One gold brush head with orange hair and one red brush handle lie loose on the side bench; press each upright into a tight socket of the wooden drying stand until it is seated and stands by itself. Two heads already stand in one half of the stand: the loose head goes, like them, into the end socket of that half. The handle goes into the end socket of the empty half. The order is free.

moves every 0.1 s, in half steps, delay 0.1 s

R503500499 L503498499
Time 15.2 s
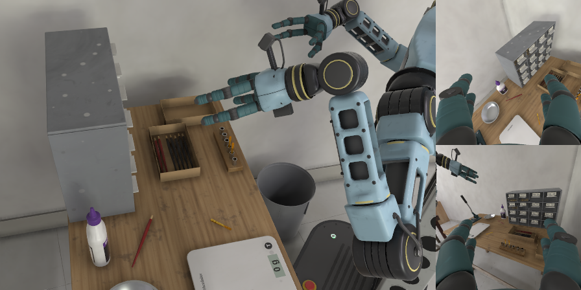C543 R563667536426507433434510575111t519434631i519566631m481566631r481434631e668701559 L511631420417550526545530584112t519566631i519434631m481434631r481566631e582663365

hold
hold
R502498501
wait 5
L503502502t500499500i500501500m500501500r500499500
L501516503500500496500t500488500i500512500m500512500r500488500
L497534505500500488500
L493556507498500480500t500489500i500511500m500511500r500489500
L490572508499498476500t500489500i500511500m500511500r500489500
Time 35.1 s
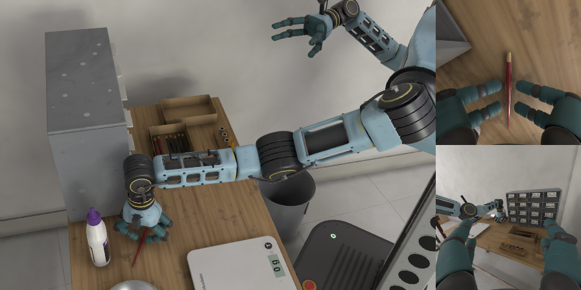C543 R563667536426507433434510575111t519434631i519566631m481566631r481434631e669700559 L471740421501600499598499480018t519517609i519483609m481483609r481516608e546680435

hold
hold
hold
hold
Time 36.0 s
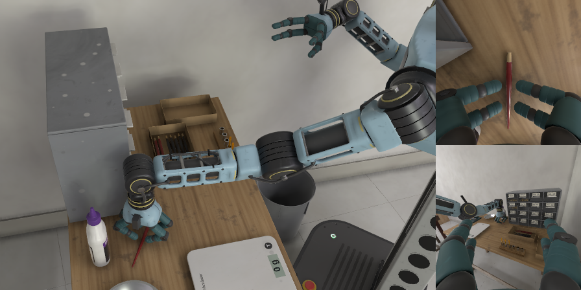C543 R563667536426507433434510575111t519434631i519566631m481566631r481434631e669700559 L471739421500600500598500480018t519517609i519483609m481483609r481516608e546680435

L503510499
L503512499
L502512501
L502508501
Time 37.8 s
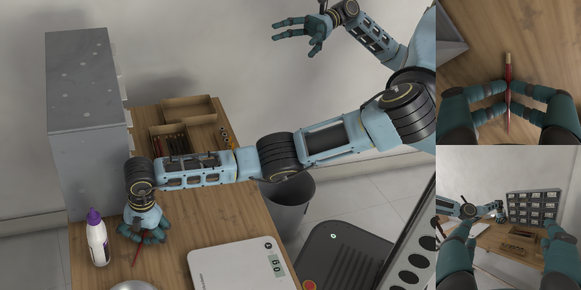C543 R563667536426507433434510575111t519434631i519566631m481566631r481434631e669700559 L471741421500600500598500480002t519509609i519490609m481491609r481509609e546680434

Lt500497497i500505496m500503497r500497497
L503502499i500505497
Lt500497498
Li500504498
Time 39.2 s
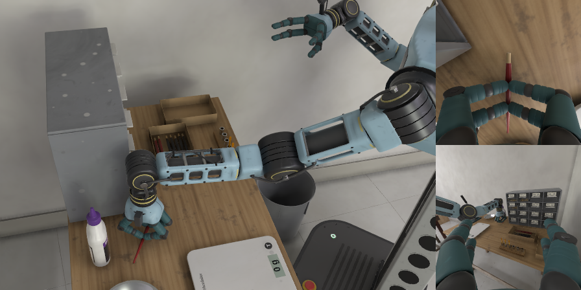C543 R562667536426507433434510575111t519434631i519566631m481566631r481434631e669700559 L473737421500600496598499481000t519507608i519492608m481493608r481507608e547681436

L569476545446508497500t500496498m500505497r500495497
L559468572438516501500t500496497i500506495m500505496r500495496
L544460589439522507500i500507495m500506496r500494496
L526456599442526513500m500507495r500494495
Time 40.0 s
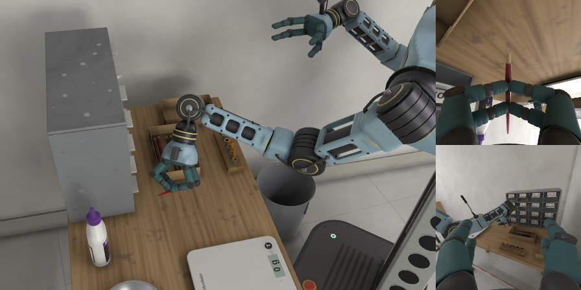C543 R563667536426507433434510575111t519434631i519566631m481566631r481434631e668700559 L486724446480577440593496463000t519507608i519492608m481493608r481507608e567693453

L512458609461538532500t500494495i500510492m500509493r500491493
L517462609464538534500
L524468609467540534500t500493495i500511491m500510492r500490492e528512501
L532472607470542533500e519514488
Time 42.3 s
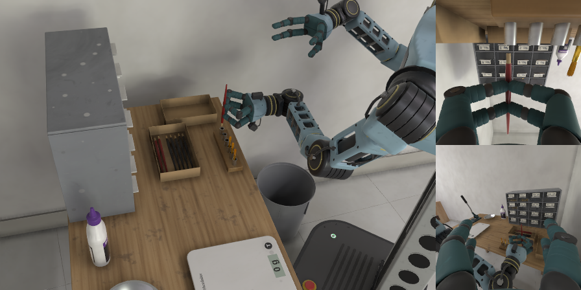C543 R563667537426507433434510575111t519434631i519566631m481566631r481434631e668701559 L515713512404497473527500404000t519507608i519493608m481494608r481506608e582700453

hold
hold
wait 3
L501500498
L501504498
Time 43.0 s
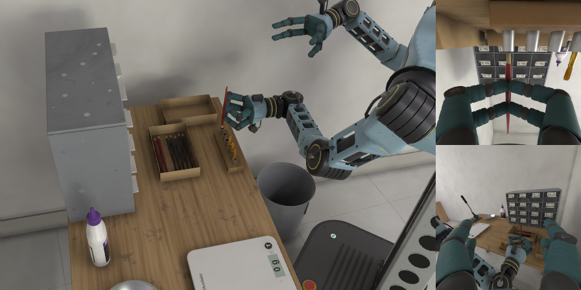C543 R563667537426507433434510575111t519434631i519566631m481566631r481434631e668701559 L515715512404497473527500404000t519507608i519493608m481494608r481506608e581699453

L501508498
L501512498
L501512498
L501512498
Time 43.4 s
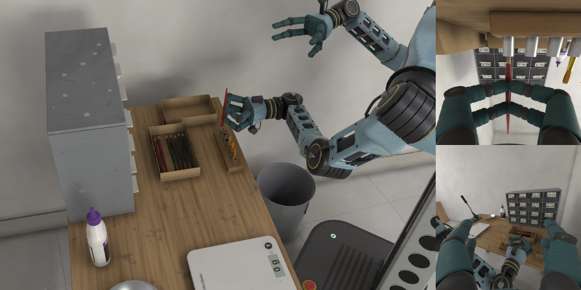C543 R563667537426507433434510575111t519434631i519566631m481566631r481434631e668701559 L515716512404496473527500404000t519507608i519493608m481494608r481506608e581699454

L501512498e492496505
L501512498
L499512497
L499512497
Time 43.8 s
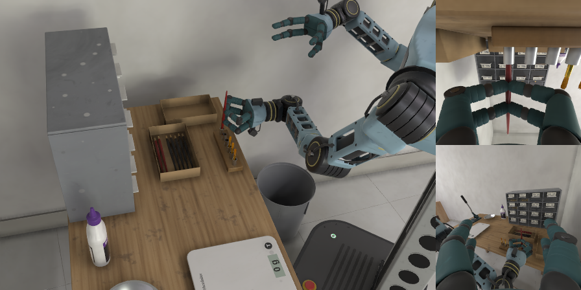C543 R563667537426507433434510575111t519434631i519566631m481566631r481434631e668701559 L515719512404496473527500404000t519507608i519493608m481494608r481506608e581699455

L501512498
L501512498
L501512498e494494506
L499498497e500500500
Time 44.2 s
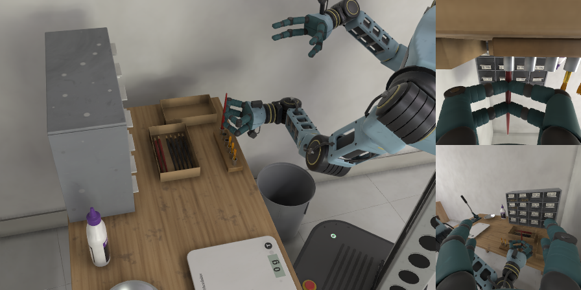C543 R563667537426507433434509575111t519434631i519566631m481566631r481434631e668701559 L515721512404496473527500404000t519507608i519493608m481493608r481506608e581698456

hold
Lt500489490m500517483r500483483
hold
L502498497
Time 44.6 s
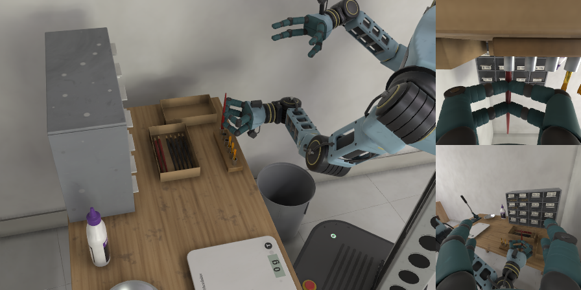C543 R563667537426507433434510575111t519434631i519566631m481566631r481434631e668701559 L515721512404497473527500404000t519507608i519493608m481493608r481506608e581698455

hold
L502500497
L499504497
L499506497
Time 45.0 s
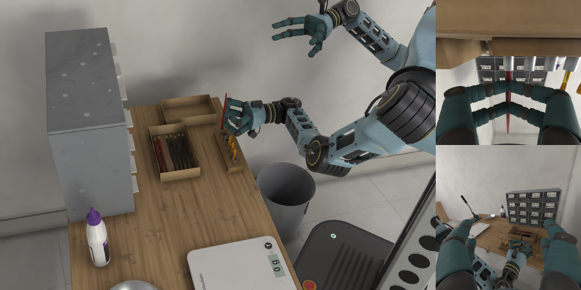C543 R563667537426507433434510575111t519434631i519566631m481566631r481434631e668701559 L515721512404497473527500404000t519507608i519493608m481493608r481506608e581698455

Le493496503
hold
L499506497
hold
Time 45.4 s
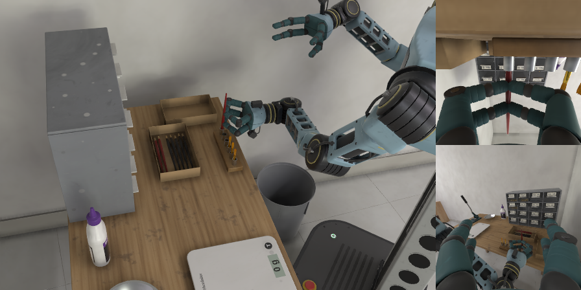C543 R563667536426507433434509575111t519434631i519566631m481566631r481434631e668700559 L515721512404496473527500404000t519507608i519493608m481493608r481506608e580698456

hold
hold
hold
hold
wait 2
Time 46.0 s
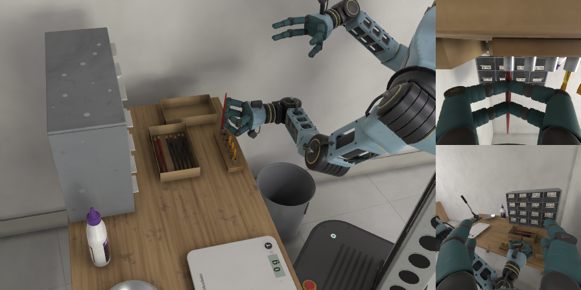C543 R563667537426507433434510575111t519434631i519566631m481566631r481434631e668701559 L515721512404497473527500404000t519507608i519493608m481493608r481506608e580698456

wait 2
L500504496t500491493i500514487m500514486r500486486
L500502496t500496497i500506495m500506495r500494495
Lt500501500i500499500m500499500r500501500
L502502497t500503500i500497500m500497500r500503500
L510500499t500505500i500495500m500495500r500505500
L518498502t500514500i500486500m500486500r500514500e498498503
L517496503t500512501i500488501r500513501e483492504
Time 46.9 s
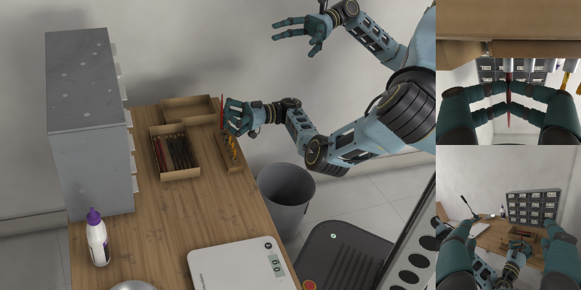C543 R563667537426507433434510575111t519434631i519566631m481566631r481434631e668701559 L515721512404497473527500404003t519509608i519491608m481491608r481508608e580698455

Lm500490501e469486504
Le462482505
L510498499t500507503i500493503m500493503r500508503e471484505
L528496504t500509505i500490505m500491505r500510505
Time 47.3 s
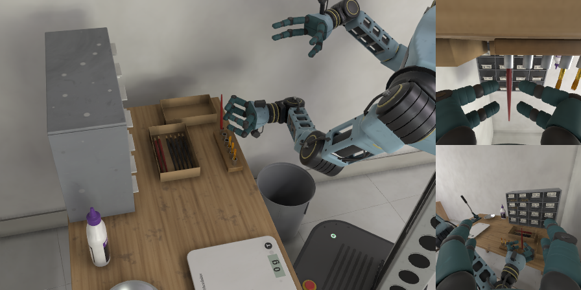C543 R563667537426507433434510575111t519434631i519566631m481566631r481434631e668701559 L517721513404496473527500404026t519521609i519479609m481479609r481521609e576696456

L554490512t500508505m500492505
L576482519
L579464521
L565438517i500499501e520506503
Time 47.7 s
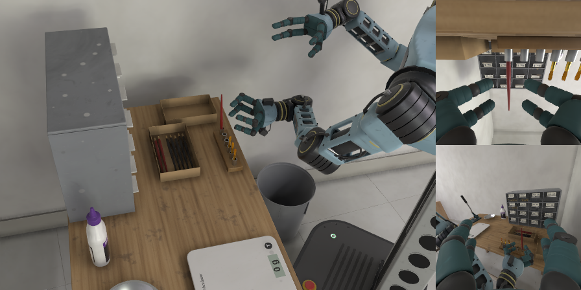C543 R563667537426507433434510575111t519434631i519566631m481566631r481434631e668701559 L525719515404497473527500404043t519530614i519471613m481471614r481530614e577696457

L545424511e511506497
L530428505e509504496
L518446502
L510470499
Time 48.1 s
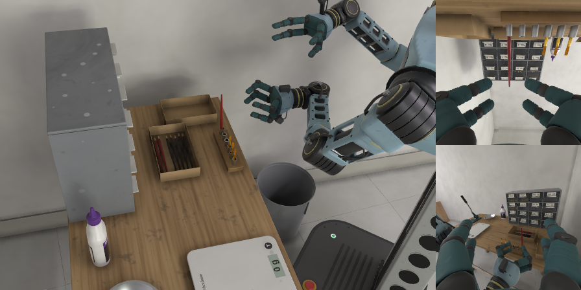C543 R563667537426507433434510575111t519434631i519566631m481566631r481434631e668701559 L535708518404498474526500404044t519530614i519470614m481470614r481530614e579697457

hold
hold
L499498497
hold
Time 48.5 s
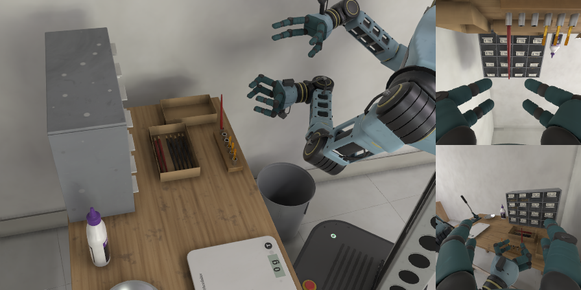C543 R563667537426507433434510575111t519434631i519566631m481566631r481434631e668700559 L536704518404497473527500404044t519530614i519470614m481470614r481530614e579697457

hold
hold
hold
hold
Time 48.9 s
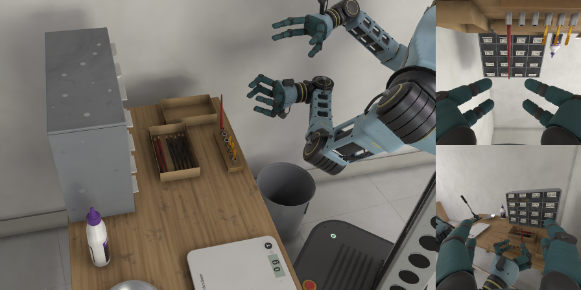C543 R563667537426507433434510575111t519434631i519566631m481566631r481434631e668700559 L536704518404497473527500404044t519530614i519470614m481470614r481530614e579697457

hold
hold
hold
hold
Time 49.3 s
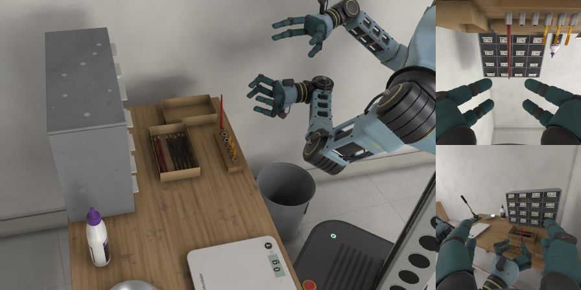C543 R563667537426507433434510575111t519434631i519566631m481566631r481434631e668700559 L536704518404497473527500404044t519530614i519470614m481470614r481530614e579697457

done
